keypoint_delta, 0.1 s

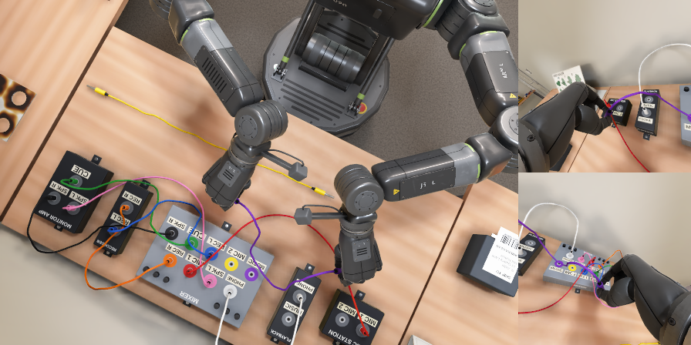R -43 913 45, 1 99 -17, -66 -12 -74, 0, tips 15 37 124, 17 59 126, 7 45 63, -10 43 56, -22 42 51. L 177 914 -102, -6 96 -27, -23 25 94, 0, tips 15 -37 124, 16 -59 125, 7 -45 63, -10 -43 56, -22 -42 51. Base. Camera 1150, 1 99 11, 100 -1 0

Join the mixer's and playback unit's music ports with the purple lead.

R493517450537484452541485461t501513496i502485495r499500499l500500500 L486515453449486480453489490t502487496i502513495m500500500r500500501l500500500 B500500500
